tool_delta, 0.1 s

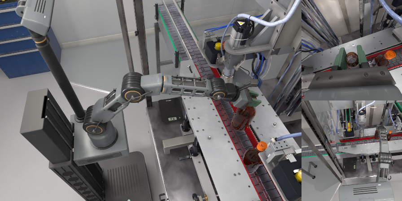R 400 759 586, 91 41 -1, -1 0 -100, 29. Camera 2019, -5 78 62, 100 6 0

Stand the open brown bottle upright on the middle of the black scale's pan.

R496487482502500499471
